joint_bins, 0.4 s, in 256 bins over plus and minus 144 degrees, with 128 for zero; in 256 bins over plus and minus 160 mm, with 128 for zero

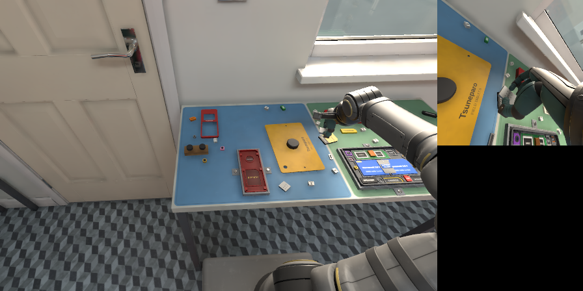R joints 94 37 84 103 -56 42 30, 492 -214 846, 0 1 -100, 93 -37 -1, 11, tips 15 22 91, 15 54 92, 5 37 55. Torso joints 356. Base. Head -3 48. Camera 18 154 1327, 67 -4 -74, -5 -100 0

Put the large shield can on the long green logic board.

136 143 133 122 131 136 100 0 128 128 128 128 128 128 128 128 128 128 128 128 128 128 128
